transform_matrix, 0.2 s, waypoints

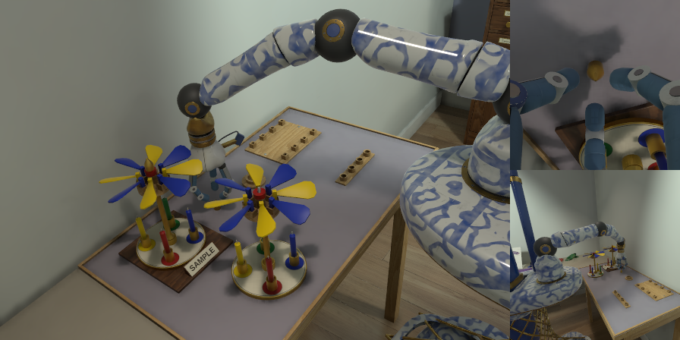R 611 278 52, -1 -1 -100, -74 67 0, 30, tips 0 -23 147, 20 11 146, -20 11 147. Base. Camera -152 776 761, 62 -52 -59, -69 -71 -10
matrix: -0.672 -0.740 -0.005 0.611 -0.740 0.672 -0.011 0.278 0.012 -0.003 -1.000 0.052; gripper: 0.030; thumb: 0.000 -0.023 0.147; index: 0.020 0.011 0.146; middle: -0.020 0.011 0.147
base: 0.000 0.000 0.000

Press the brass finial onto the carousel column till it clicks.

matrix: -0.673 -0.740 -0.005 0.612 -0.740 0.673 -0.010 0.279 0.011 -0.003 -1.000 0.037; thumb: 0.000 -0.023 0.146; index: 0.020 0.011 0.147; middle: -0.021 0.011 0.146
